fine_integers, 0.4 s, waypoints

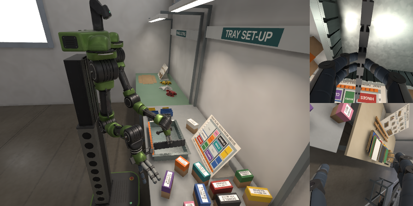R 298 -547 1135, 43 -65 -63, 35 -53 77, 126, tips 0 -75 146, 12 74 147, -12 74 147. L 492 -93 965, 24 -5 -97, 0 100 -6, 6, tips 0 11 144, 12 -12 146, -12 -12 146. Base. Camera 257 -1029 1791, 10 89 -45, 99 -10 2
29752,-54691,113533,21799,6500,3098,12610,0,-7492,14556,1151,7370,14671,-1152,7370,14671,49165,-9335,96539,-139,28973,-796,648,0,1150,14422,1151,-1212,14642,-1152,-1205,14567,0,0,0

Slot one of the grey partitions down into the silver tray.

29646,-54653,113583,21792,6497,3109,12610,0,-7483,14560,1152,7360,14675,-1151,7360,14675,49200,-9326,92344,-159,28896,-826,0,0,-1200,13077,1152,837,13689,-1152,761,13720,-23,6,3
